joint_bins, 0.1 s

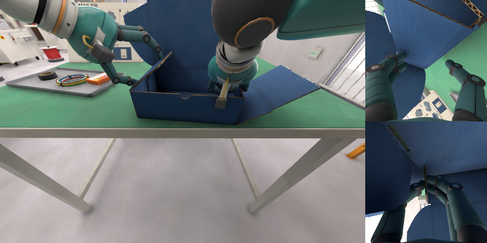R joints 77 42 -77 115 26 -100 19, 516 -122 43, 67 -24 -70, 35 94 1, 0, tips 0 -7 145, 12 7 146, -12 7 146. L joints 65 67 -60 121 46 -41 17, 522 99 100, 57 -53 -63, -17 67 -72, 79, tips 0 49 146, 12 -47 147, -12 -48 147. Torso joints 460. Base. Head 0 40. Camera 191 0 196, 77 0 -64, 0 -100 0

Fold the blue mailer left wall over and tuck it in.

128 128 128 128 128 128 128 0 128 128 128 128 128 128 128 128 128 127 125 128 129 121 122 132 149 128 127 128 128 130 128 128 129 128 128 128 128 128 128 128
